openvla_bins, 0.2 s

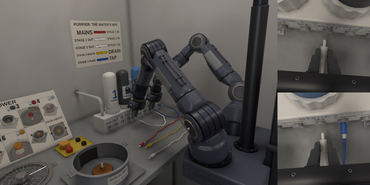R 83 109 1303, -18 86 48, 69 -24 68, 13. L -29 148 1190, -20 85 48, 67 -24 70, 13. Base. Camera 528, -6 -96 -27

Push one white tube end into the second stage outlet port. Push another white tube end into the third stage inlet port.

124 138 134 128 127 128 0 128 137 137 128 129 128 0 128 128 128
